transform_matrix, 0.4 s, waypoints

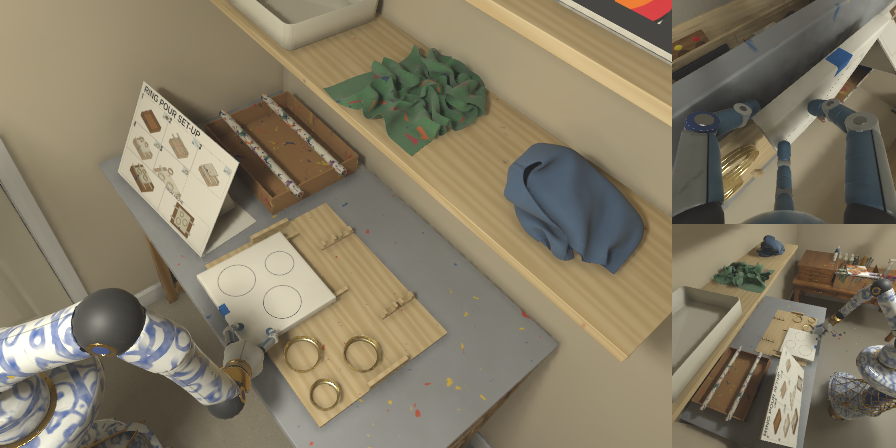R 533 -116 44, 58 56 -59, 44 40 80, 62, tips 0 -39 147, 34 19 147, -34 20 147. Base. Camera 263 -623 1185, 44 45 -78, 78 -63 8
matrix: -0.688 0.436 0.580 0.533 0.726 0.404 0.557 -0.116 0.009 0.804 -0.594 0.044; gripper: 0.062; thumb: 0.000 -0.039 0.147; index: 0.034 0.019 0.147; middle: -0.034 0.020 0.147
base: 0.000 0.000 0.000

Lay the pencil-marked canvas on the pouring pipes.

matrix: -0.692 0.368 0.621 0.540 0.722 0.353 0.595 -0.109 0.000 0.860 -0.510 0.057; gripper: 0.057; index: 0.030 0.017 0.147; middle: -0.030 0.017 0.147
